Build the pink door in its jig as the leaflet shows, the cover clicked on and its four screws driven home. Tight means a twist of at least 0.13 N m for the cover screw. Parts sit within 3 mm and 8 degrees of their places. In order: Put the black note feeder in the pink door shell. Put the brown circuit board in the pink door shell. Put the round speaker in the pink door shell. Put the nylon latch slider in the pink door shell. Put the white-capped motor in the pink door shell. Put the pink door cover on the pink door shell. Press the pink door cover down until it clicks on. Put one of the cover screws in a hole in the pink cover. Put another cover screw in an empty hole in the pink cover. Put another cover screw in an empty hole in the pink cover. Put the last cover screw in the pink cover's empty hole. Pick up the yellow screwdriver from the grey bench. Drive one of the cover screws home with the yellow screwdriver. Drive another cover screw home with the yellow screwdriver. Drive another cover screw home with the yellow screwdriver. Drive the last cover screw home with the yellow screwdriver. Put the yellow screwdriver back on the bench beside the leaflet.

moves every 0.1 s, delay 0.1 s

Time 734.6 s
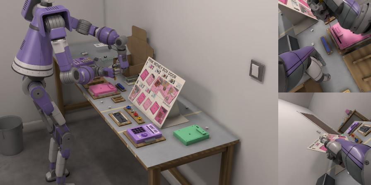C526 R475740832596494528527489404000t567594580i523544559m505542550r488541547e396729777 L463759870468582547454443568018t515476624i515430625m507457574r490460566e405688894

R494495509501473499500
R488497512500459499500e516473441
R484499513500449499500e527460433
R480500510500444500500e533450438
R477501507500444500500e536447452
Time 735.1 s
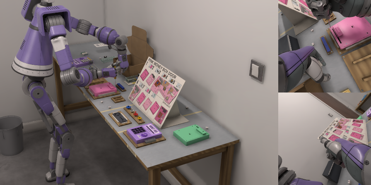C526 R468738839559493580579489440000t567594580i523544559m505542550r488541547e406714750 L463759869468582547454443568018t515476624i515430625m507457574r490460566e405688894

R477500502500445500500e538448468
R478502498499446500500e538455484
R480501493499445500500
R482501489499446500500
R484501485498446500500
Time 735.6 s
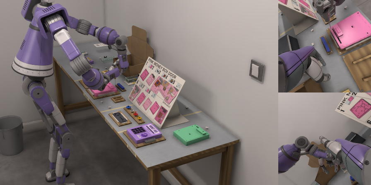C526 R453737840466492594594488533000t567594580i523544559m505542550r488541547e425693744 L463759870468582547454443568018t515476624i515430625m507457574r490460566e405688894

R485501483498445500500
R490501483498451500500
R494501486499463500500
R497501490499474500500
R498502494500482500500
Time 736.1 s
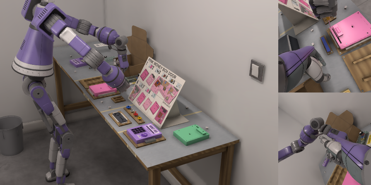C526 R445738830409493541542490590000t567594580i523544559m505542550r488541547e438694762 L463759870468582547454443568018t515476624i515430625m507457574r490460566e405688894

R499501497500490500500
hold
R500500500
hold
hold
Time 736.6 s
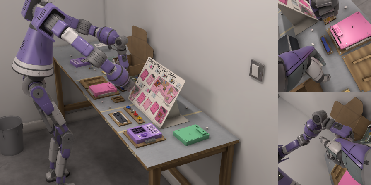C526 R444739828405493530530490595000t567594580i523544559m505542550r488541547e439695766 L463759870468582547454443568018t515476624i515430625m507457574r490460566e405688894

R500501500
R500502500
R499504500
R498505499
R499503501500504500500
R499503503500509500500
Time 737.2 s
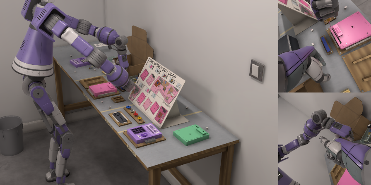C526 R444740828405494530531490595000t567594580i523544559m505542550r488541547e439696765 L463759870468582547454443568018t515476624i515430625m507457574r490460566e405688894

R500503505500515501500
R502502507500521501500
R504502509500525501500e487495472
R504502510500528502500e485496473
R506503510500530502500
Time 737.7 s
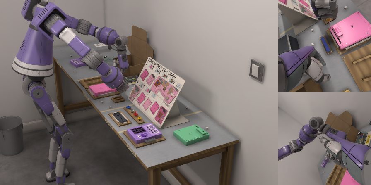C526 R446740833420495560560489579000t567594580i523544559m505542550r488541547e433693752 L463759870468582547454443568018t515476624i515430625m507457574r490460566e405688894

R507503510500531502500
R508503509500532501500
R510503508501532501500
R511503507501533502500
R511503505501533502500
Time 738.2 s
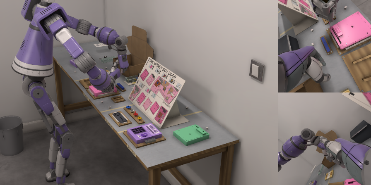C526 R452740839464494593593488535000t567594580i523544559m505542550r488541547e422696743 L463759870468582547454443568018t515476624i515430625m507457574r490460566e405688894

R512503504501532501500
R513503503501533501500e474525504
R514503501501535501500e473529510
R514503500502534501500e472532516
R514503498502535501500e471534523
